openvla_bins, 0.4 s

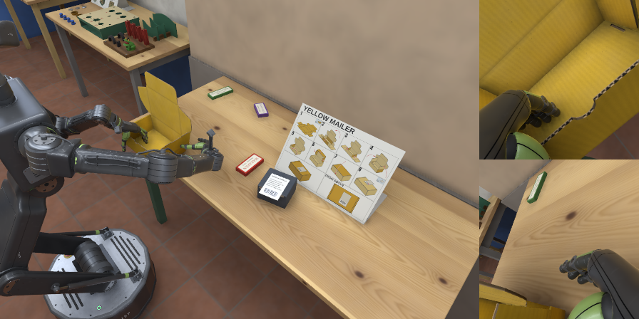R -206 -67 1421, -85 -17 50, 53 -25 81, 96, tips 16 -8 123, 21 106 124, 4 106 125, -13 107 122, -28 104 103. L -476 -67 1506, -5 76 65, -77 39 -51, 92, tips 15 7 124, 21 -100 125, 4 -100 125, -12 -101 122, -28 -100 104. Base. Camera 1808, 0 -72 -69

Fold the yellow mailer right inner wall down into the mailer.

125 127 129 126 122 130 255 128 128 128 128 128 128 128 128 128 128 128 128 128 128 128 128 128 128 128 128 128 250 128 128 128 128 128 128 128 128 128 128 128 128 128 128 128 128 128 128
